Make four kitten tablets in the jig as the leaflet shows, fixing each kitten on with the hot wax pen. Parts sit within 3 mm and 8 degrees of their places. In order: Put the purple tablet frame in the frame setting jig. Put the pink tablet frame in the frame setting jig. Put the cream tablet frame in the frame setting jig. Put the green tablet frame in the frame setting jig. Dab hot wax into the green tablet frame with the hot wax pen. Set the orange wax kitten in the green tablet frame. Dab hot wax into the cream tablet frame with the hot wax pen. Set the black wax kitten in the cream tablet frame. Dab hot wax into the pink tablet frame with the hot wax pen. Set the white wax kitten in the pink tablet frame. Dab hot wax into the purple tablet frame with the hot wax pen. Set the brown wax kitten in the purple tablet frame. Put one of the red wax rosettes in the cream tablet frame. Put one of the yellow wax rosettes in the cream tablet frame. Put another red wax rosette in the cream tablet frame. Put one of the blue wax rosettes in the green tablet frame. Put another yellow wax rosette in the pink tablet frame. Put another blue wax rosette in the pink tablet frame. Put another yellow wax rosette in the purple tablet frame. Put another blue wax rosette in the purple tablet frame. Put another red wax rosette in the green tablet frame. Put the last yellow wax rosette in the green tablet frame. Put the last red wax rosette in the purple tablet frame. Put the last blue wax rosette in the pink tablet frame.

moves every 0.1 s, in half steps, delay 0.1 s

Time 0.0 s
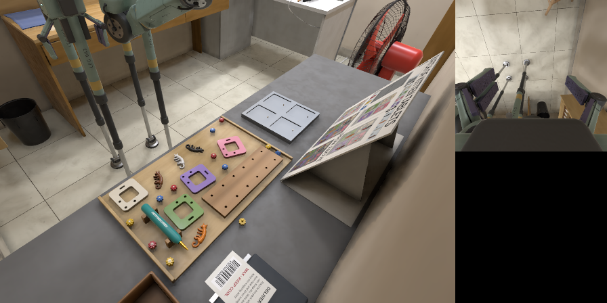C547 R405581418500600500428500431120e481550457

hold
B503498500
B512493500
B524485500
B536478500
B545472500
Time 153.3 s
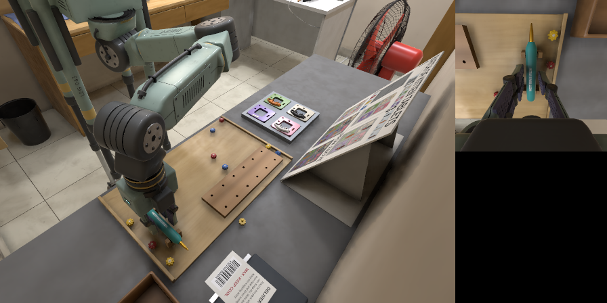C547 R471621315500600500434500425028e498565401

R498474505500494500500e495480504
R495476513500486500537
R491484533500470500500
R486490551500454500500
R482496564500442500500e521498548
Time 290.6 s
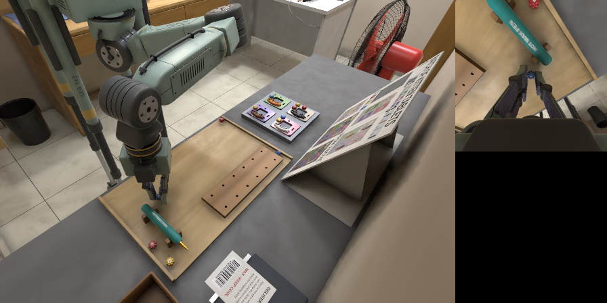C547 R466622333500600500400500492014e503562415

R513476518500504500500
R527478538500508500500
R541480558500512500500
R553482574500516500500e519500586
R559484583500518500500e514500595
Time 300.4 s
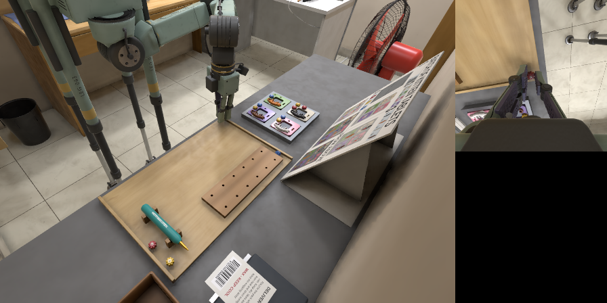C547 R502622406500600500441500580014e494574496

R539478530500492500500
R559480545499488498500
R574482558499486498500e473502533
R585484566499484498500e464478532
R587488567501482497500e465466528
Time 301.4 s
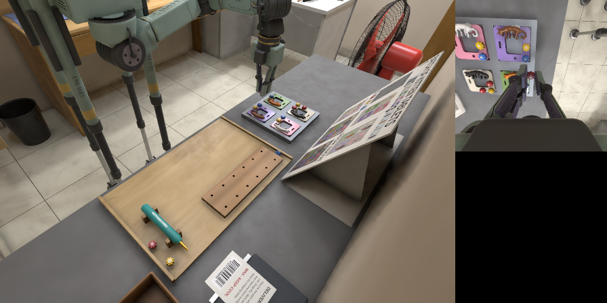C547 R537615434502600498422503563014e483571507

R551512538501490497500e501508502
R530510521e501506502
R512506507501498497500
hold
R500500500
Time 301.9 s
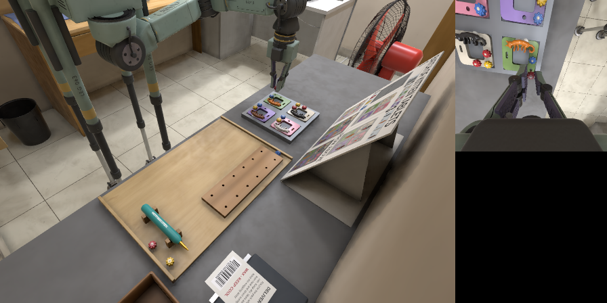C547 R549617444503600498418504557014e484573507

hold
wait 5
R499504498500502500500
R499506498500504500500
R499510498500506500500
R499514498500506500500
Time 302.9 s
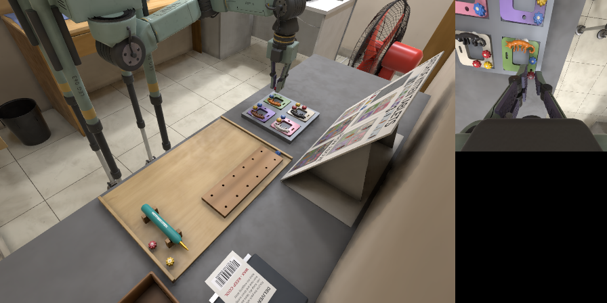C547 R549618443503600498419504558014e484573508

R499516498500504500500
R500514500500504500500
R500512500
R500512500
hold
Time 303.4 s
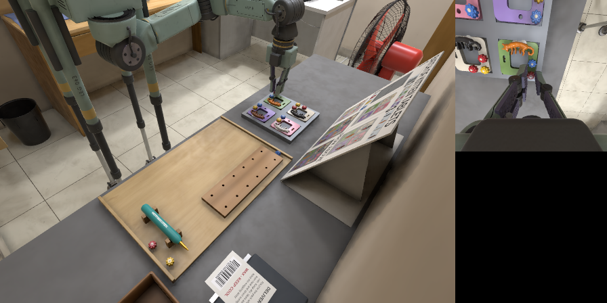C547 R549622443503600498421504561014e484575508

R500504500
R500502500
hold
hold
hold
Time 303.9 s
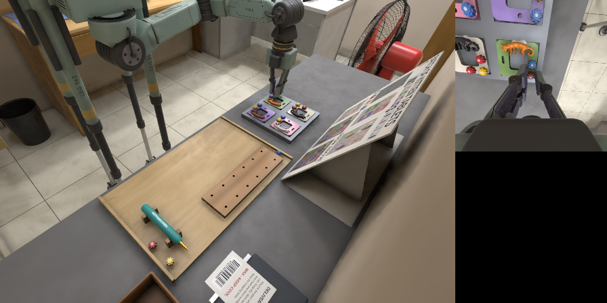C547 R549623443503600498421504561014e484576508

R500500500500500500510
R500500500500500500506
hold
hold
R500498500
R500496500
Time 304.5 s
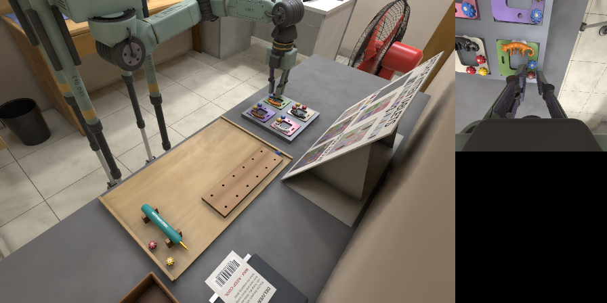C547 R549623443503600498421504561020e484576508

R500490500
R500486500
R497482495
R493482486500498500500e503482492
R485482467500496500504
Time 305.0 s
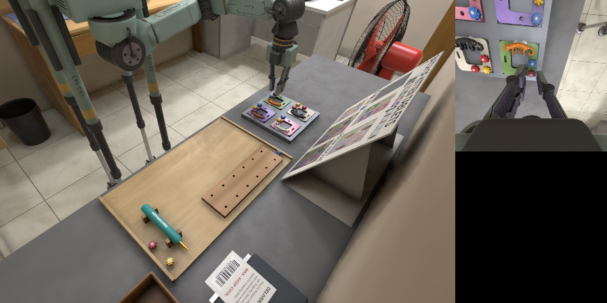C547 R548619442503600498421504561020e484575508

R473484444500494500500
R465484426501492502500e522484472
R459486413501492502500e527476463
R454486407498492501500e528478460
R451488402498490501500e530476452
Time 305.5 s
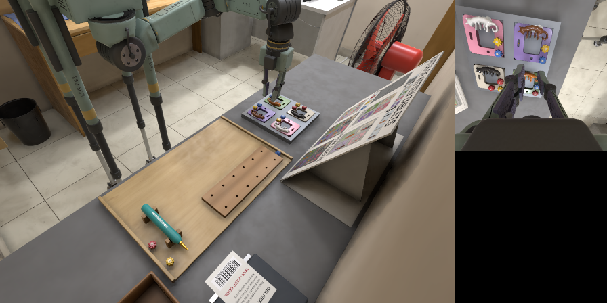C547 R540615424503600498417503556024e488570502

R454488404499490503500
R454488402501490502500
R454488402500490500500e533480438
R454490402498490501500e528474433
R453492405498490501500e526478430
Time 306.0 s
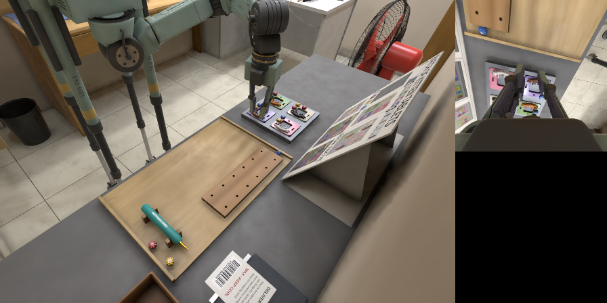C547 R527612398503600499412503548024e497564486

R452492403499490503500e526480424
R454494402499490503500e525482417
R454496404500490500500e520484417
R454496404500492500500
R452498403498492501500e523514409
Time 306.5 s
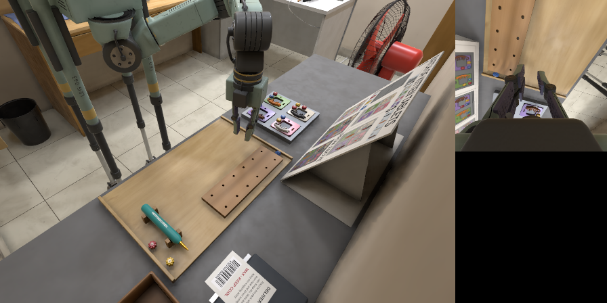C547 R514611373502600499408502540024e504558465

R453500401498490501500e521518404
R454502402500490500500e509506403
R453502405500490500500e498496403
R451504402498490501500e492496404
R454506402498490501500e488498404
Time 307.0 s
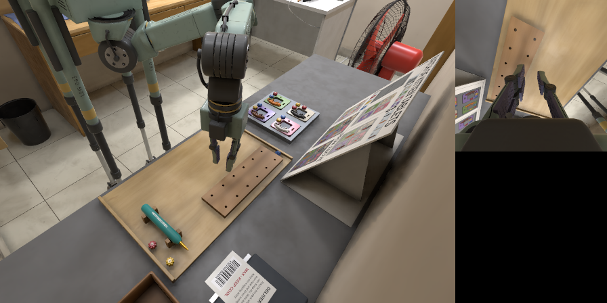C547 R502611347501600500405501531024e507559439

R454506402498490501500e482500402
R452506403500490500500e476504403
R454508404499490498500e471506405
R454508404497492499500e466508405
R454510402498492501500e460510406
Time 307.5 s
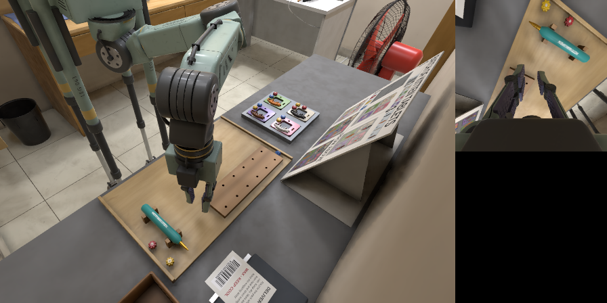C547 R489612321501600500402500522024e501560412

R456512408498490501500e455512411
R459510413498490501500e452514417
R468508433499494498500
R478504453499496498500
R488504475
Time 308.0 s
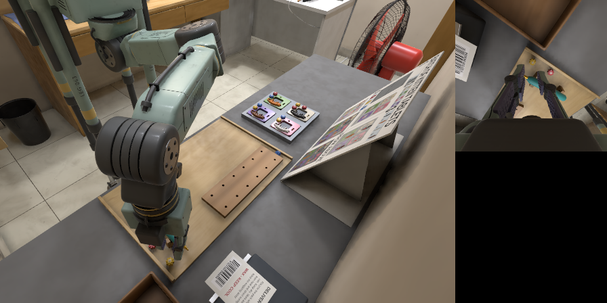C547 R478615299500600501401500515024e489563389

R498502490
hold
R500500500498500501500
hold
hold
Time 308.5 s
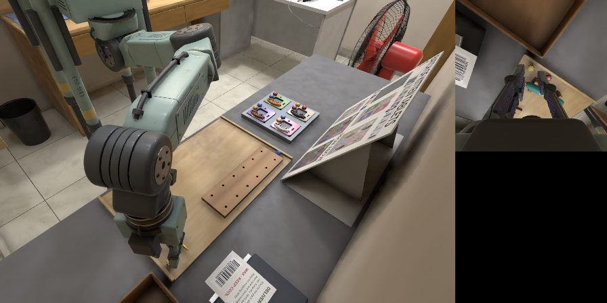C547 R477615297500600500401500514024e487564386

hold
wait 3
R500504500500500500497
R500510500500502500500
R502518499
R502524499500504500500
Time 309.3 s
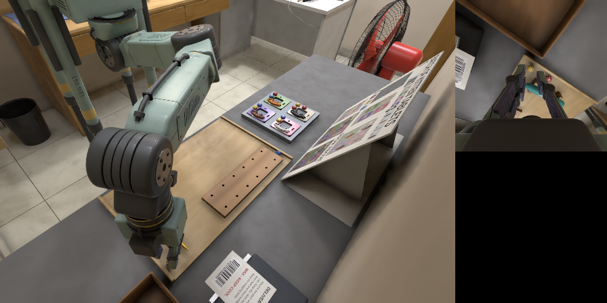C547 R477617297500600500401500515021e487565386

R500528500
R500526500
R500522500
R500516500e501500502
R500510500
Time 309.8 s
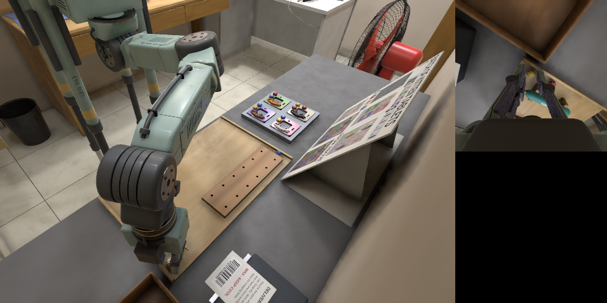C547 R478623297500600500401500517021e489568386

hold
hold
R500500500500500500490
hold
hold
hold
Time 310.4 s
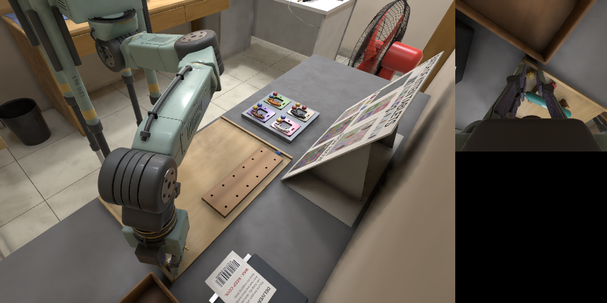C547 R478624297500600500401500517016e489568387

hold
hold
R500494500500500500496
R500486500500500500505
R500472500
R501462502
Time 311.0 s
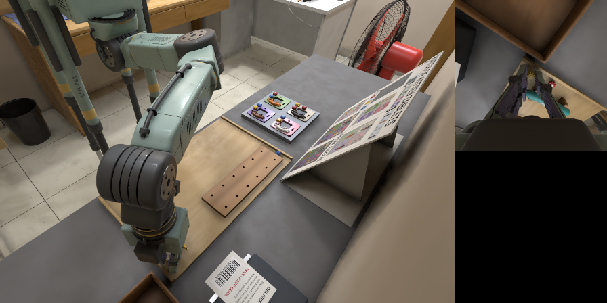C547 R478622297500600500401500517014e489567387

R506460513
R515466526500496500500
R529474551500490500500e530476550
R540482574502486499500e541474571
R547486590502484499500e547478589
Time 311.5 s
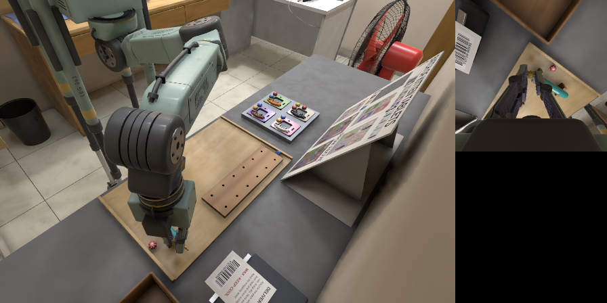C547 R482613305501600500401501512014e491563392

R551490598503484501500e545482598
R554490600503482501500e539484601
R554490600503482501500e532486600
R554492605503482501500e533504602
R553494603503482501500e531520598
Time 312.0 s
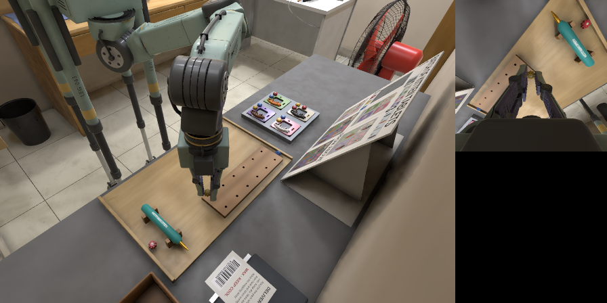C547 R496610331501600500400501496014e502557418

R554496600502482499500e522516598
R554496599502482499500e511504597
R555498602502482499500e504500598
R555500602503482501500e499500596
R554500600503482501500e494502594
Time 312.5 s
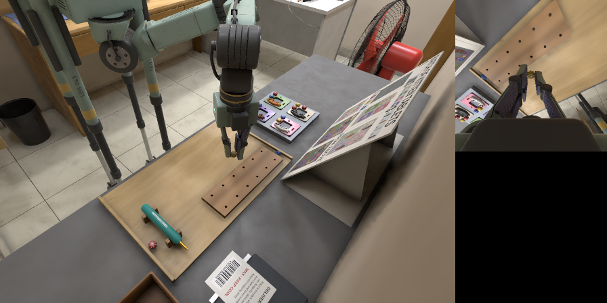C547 R510609358502600501402502480014e507560445

R552502599502482499500e487504590
R553504601502482499500e483506590
R554506600500482500500e480508585
R554506599502482499500e478508579
R552508599502482499500e475510574
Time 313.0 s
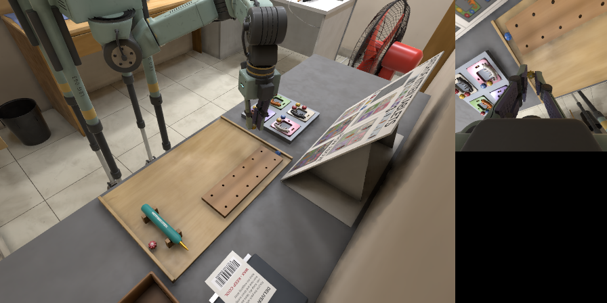C547 R525610385502600501407502464014e504561470

R553510601502482499500e471512574
R552510599502484499500e470512567
R555512602501482497500e467506562
R554512599501482497500e466496554
R554512599502482499500e466498549
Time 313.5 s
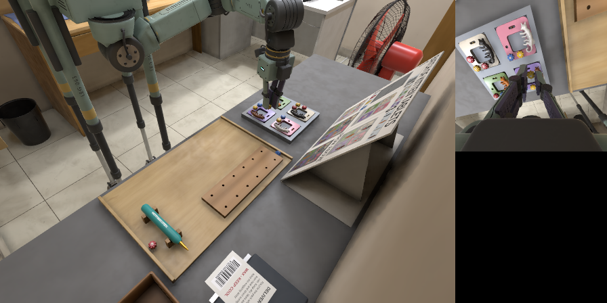C547 R539613412503600502414503449014e496564489

R551512598502484499500e471506542
R548514592499484498500e474512539
R543514581499486498500e480514532
R533512560502490499500e487508519
R520508537502492499500
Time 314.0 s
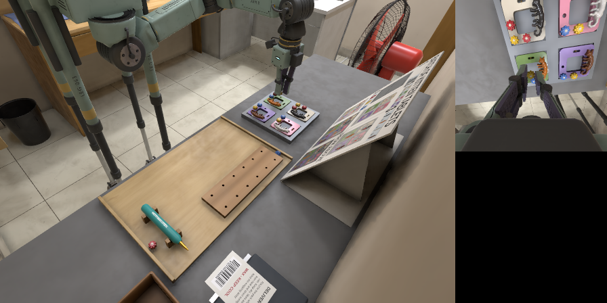C547 R552616436503600502422503437014e489566500

R510502515
R503500505
hold
hold
hold
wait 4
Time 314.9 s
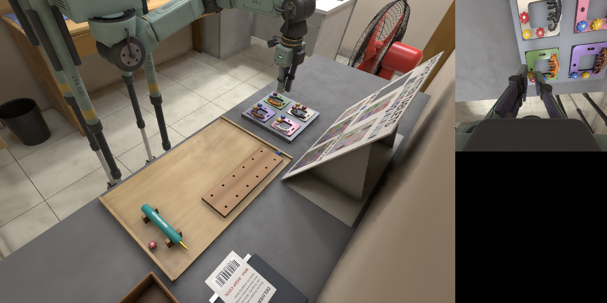C547 R553617439503600503424504435014e488567501

R500504500
R500508500
R499512498
R499514498
R500514500
R500514500
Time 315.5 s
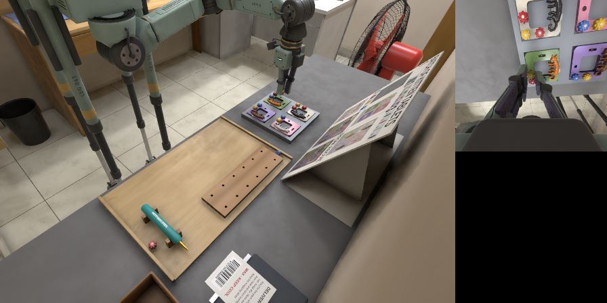C547 R553619439503600503424504435014e488568501

R500514500
R500512500
R500508500
R500504500
hold
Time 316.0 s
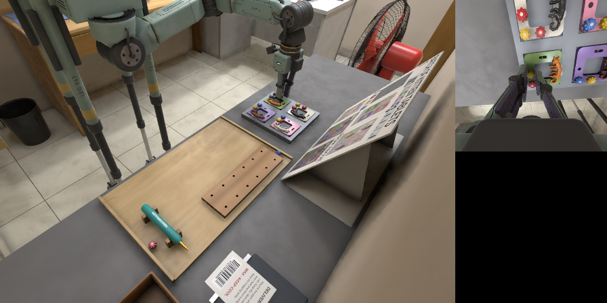C547 R553622439503600503424504435014e488570502

hold
hold
R500500500500500500510
R500500500500500500506
hold
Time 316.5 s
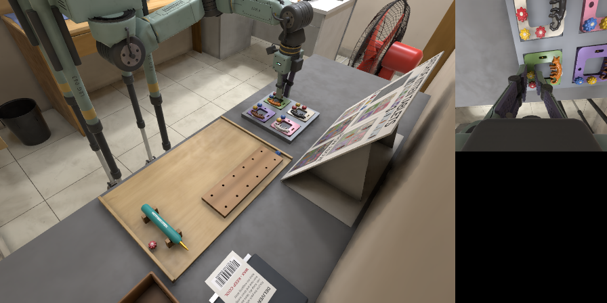C547 R553623439503600503424504435018e488570502

hold
R500498500
R500496500
R502490499
R500484500
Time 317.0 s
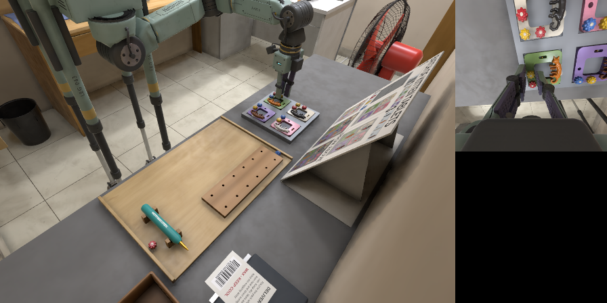C547 R553622439503600503424504435020e488570502

R496482495500502500500
R490482485500506500500e499484494
R478484464500514500504e507484486
R463484440501522502500e511488481
R450484422501530502500e517488474
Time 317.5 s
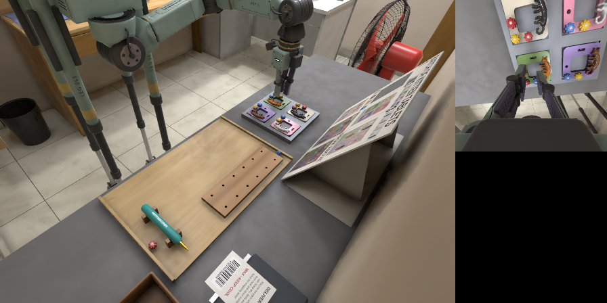C547 R550618434503600502419504441021e488567500

R445484413501532502500e520488468
R441486408501534502500e526490461
R440486407499536503500e528492456
R438488403499536503500e530492450
R439490405499534503500e530492446
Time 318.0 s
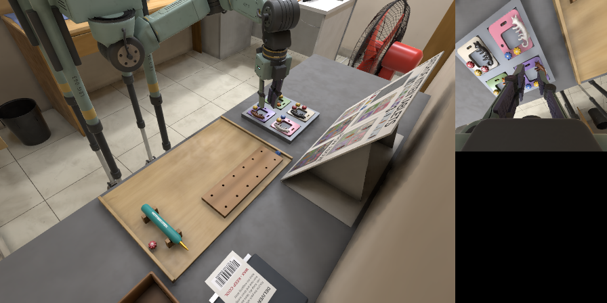C547 R535614410502600502405503469024e494564491

R439488405500536500500e531492439
R440490407500536500500e529494435
R440492407499534503500e528494429
R439494405499536503500e527496423
R439496405499536503500e525498417
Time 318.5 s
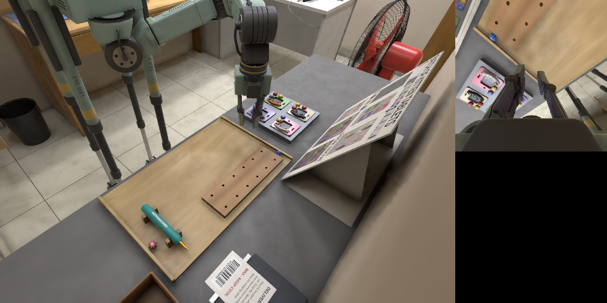C547 R518611384502600502400502501024e502561474

R439498405499536503500e521498415
R438498403498536501500e517498410
R439498405498534501500e512500408
R440502407498534501500e508506405
R439502405498536501500e502504402
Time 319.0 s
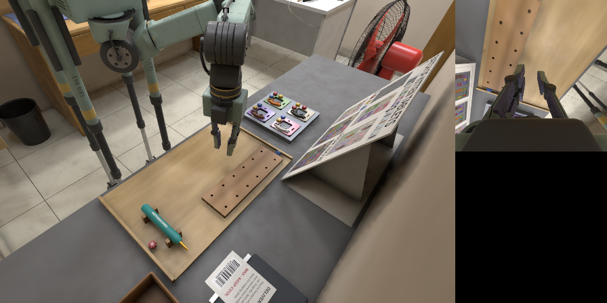C547 R502610359501600501406501533024e507561450

R439504405498536501500e496502402
R440506407498536501500e490506401
R439508405498536501500e485510399
R442508406498534501500e480512401
R440510407498534501500e472514400
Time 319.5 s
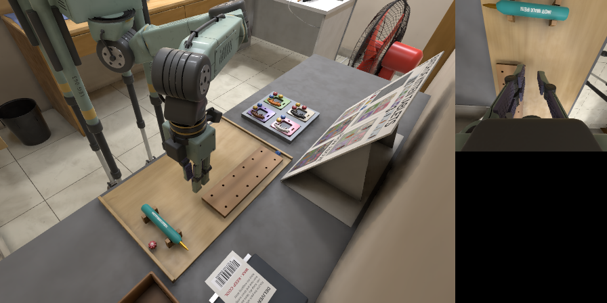C547 R486612334501600501422500563024e506562423

R439512405498536501500e466516401
R444512409498534501500e461514408
R446510415498532501500e458512416
R457508432497526499500e463510436
R471506454497518499500e473506457
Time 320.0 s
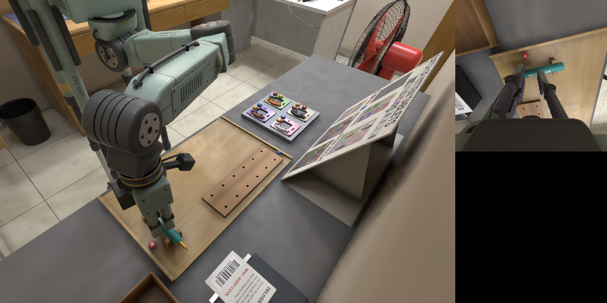C547 R470614310500600501445499583024e496566397

R486502476497508499500
R496500491
hold
hold
hold
hold
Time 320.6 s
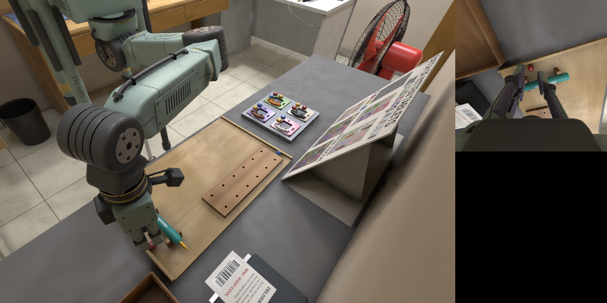C547 R467615305500600500450500586024e492566391

R500500500500502500500
hold
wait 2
R500504500500498500497
R500510500500498500497
R502518499500498500497
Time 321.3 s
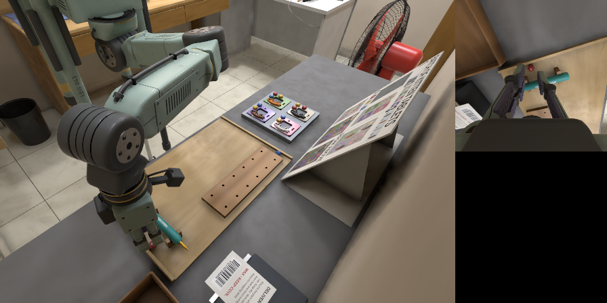C547 R467615305500600500450500587024e492567391

R500524500
R500528500
R500530500
R501524502
R501516502
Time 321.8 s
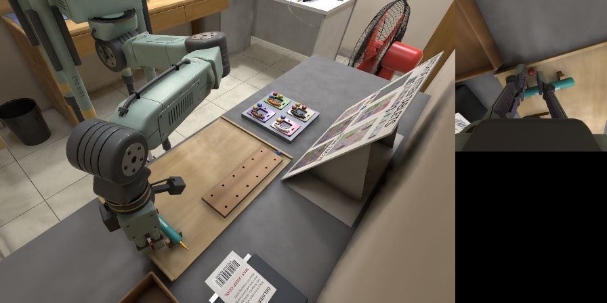C547 R467622305500600500449500586021e493570391

R500510500
hold
R500502500
R500500500500498500490
hold
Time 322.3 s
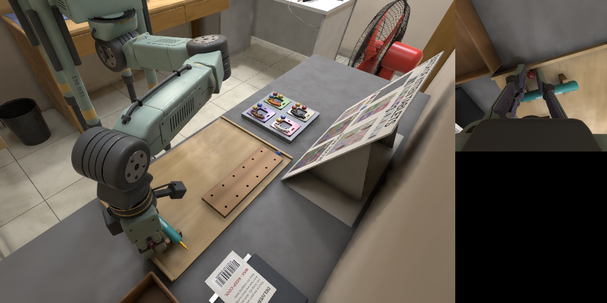C547 R467624305500600500449500586021e494571391

hold
hold
hold
R500500500500500500496
R500500500500500500505
hold
